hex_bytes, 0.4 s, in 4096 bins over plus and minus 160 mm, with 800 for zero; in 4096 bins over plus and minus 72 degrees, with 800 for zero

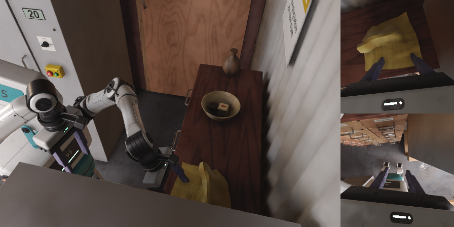R -295 671 442, 4 100 -2, -48 0 -88, 63. L 14 818 402, 44 89 -14, -30 0 -95, 96. Camera 836, -2 73 68, 100 2 0

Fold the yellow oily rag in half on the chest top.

97D830A20865942A599946B767875B81B8077CB403
